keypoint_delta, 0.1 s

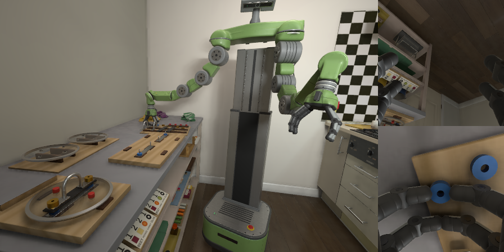R -307 339 1476, 0 100 0, 95 0 -30, 16, tips 18 -16 130, 18 16 130, -18 6 129, -18 -6 130. L 425 146 604, -27 94 -20, 60 0 -80, 96, tips 18 56 147, 18 -56 147, -18 -56 147, -18 56 147. Base. Camera 344, 1 22 98, 100 -3 0

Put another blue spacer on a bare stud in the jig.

R500496500514499495486499504t500505498i500493497m500494496r500507496 L500500500503500496497500503t500500500i500499500m500499500r500501500 B500500500
